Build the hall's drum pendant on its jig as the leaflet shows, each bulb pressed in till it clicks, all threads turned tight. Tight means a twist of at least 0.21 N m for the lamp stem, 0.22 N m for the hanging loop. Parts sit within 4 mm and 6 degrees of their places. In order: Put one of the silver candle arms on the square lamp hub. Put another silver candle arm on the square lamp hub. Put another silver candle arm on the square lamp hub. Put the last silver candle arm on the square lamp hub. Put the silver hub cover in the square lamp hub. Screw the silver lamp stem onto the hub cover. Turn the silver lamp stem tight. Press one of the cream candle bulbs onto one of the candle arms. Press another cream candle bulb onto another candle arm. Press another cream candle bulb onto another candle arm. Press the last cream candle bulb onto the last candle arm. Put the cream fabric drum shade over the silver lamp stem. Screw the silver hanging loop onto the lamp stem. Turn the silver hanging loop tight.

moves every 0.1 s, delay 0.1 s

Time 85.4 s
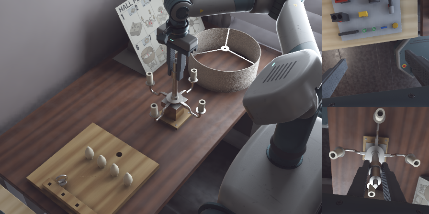C545 R515732514500600500441500580027e598671531 L420694330500600500561500579128e461634255

R501500500500572500500
R501500500500572500500
R501500500500571500500e498495499
R501500500500571500500
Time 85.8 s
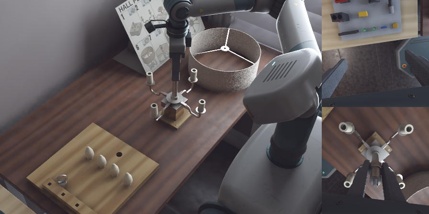C545 R515732514500600500522500598027e598670531 L420695330500600500561500579128e461634255

R501500500500571500500
R501500500500572500500
R501500500500571500500e498494499
R501500500500571500500
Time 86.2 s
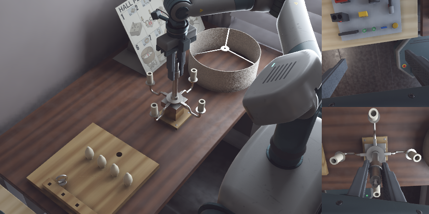C545 R515732514500600500588500548027e598668531 L420694330500600500561500579128e461634255

R501500500500571500500
R501500500500572500500
R501500500500572500500
R501500500500571500500e498494499
